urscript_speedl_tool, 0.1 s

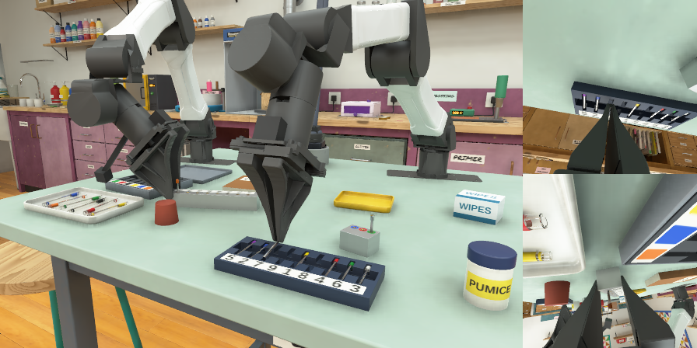R -162 181 645, 69 72 -13, 18 1 98, 30. L 22 173 429, -23 88 -41, 88 0 -48, 3. Camera 205, 0 23 97, 100 1 0

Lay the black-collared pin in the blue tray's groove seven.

speedl(in_tool([0.000, 0.000, 0.000, 0.00, 0.00, 0.00]), a=5) # right
rq_move(188) # right
speedl(in_tool([-0.005, 0.002, 0.016, -0.01, 0.02, 0.00]), a=5) # left
rq_move(255) # left
